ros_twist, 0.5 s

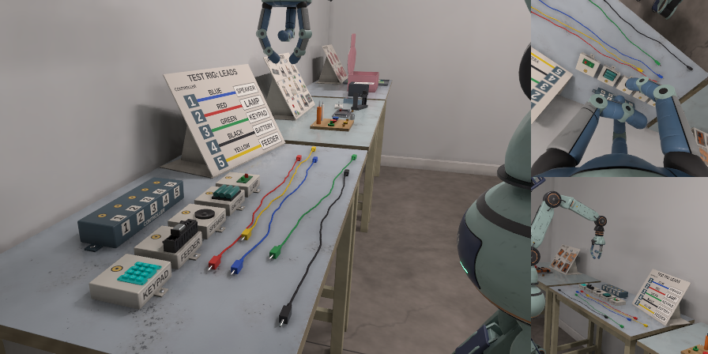R 423 -100 330, 0 0 -100, 0 100 0, 29, tips 0 28 102, 17 10 147, -17 10 147. Base. Camera 208 731 378, 28 -90 -33, -96 -30 0

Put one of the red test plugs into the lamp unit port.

twist: {linear: {x: 0.000, y: 0.000, z: 0.000}, angular: {x: 0.00, y: 0.00, z: 0.00}}
gripper: {position: 0.029}
thumb: {thumb_x: 0.000, thumb_y: 0.000, thumb_z: 0.000}
index: {index_x: 0.000, index_y: 0.000, index_z: 0.000}
middle: {middle_x: 0.000, middle_y: 0.000, middle_z: 0.000}
cmd_vel: {linear: {x: 0.017, y: 0.022}, angular: {z: -0.023}}
